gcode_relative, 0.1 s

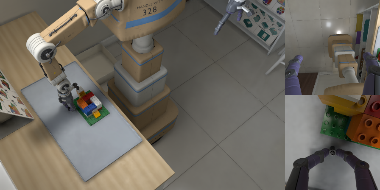R 33 -529 28, 0 0 -100, 96 27 0, 12, tips 0 -15 147, 0 14 147. L 383 143 538, 0 0 -100, 0 -100 0, 126, tips 0 75 146, 0 -74 147. Base. Camera 878 -799 1458, -39 38 -84, 62 78 6

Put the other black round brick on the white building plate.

T1 G91 G1 X0.3 Y0.2 Z5.3 A0.0 B0.0 C0.0 S0.0
T1 M100 (thumb) 0.0 2.5 -1.2
T1 M100 (index) 0.0 -3.4 -1.8
